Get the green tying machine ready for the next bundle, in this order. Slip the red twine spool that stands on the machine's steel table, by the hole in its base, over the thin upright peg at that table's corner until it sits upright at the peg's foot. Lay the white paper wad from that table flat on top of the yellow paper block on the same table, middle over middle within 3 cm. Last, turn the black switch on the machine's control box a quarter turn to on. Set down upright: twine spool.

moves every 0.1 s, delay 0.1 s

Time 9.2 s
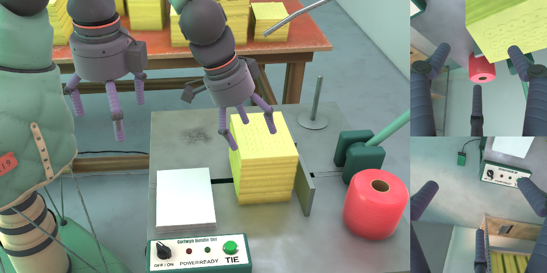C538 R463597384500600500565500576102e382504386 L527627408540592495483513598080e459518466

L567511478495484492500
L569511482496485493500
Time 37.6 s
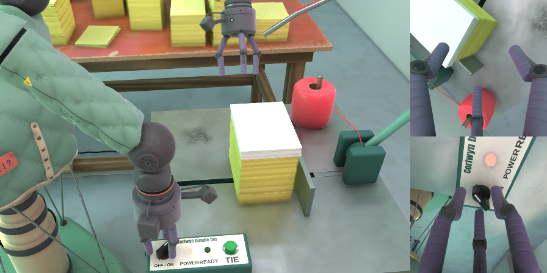C538 R479660370500600500575500434038e410544376 L522624466504585447410526535083e456511507

R498452500
R499456500
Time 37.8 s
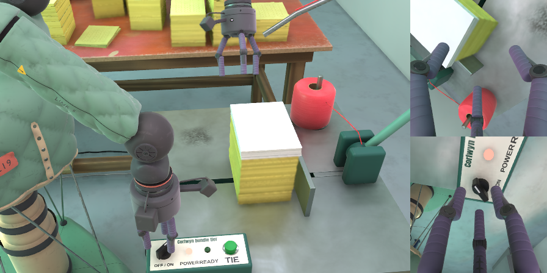C538 R479655370500600499575500434042e409541377 L522624466504585447410526535083e456511507

R498470500
R499483500
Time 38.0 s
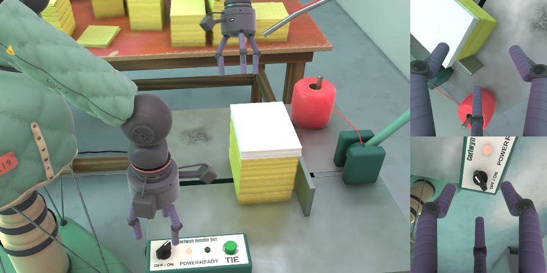C538 R479646370500600500575500434078e406535377 L522624467504585447410526535083e456511507

hold
hold
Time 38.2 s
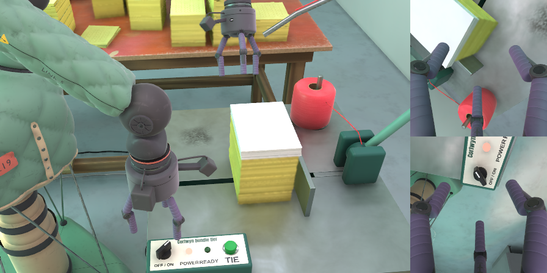C538 R479644370500600500575500434078e406534377 L522624466504585447410526535083e456511507

hold
hold
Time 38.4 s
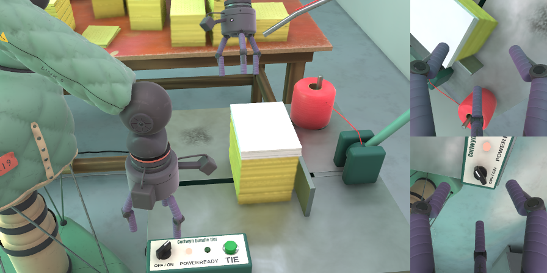C538 R479644370500600500575500434078e406534377 L522624466504585447410526535083e456511507

hold
hold
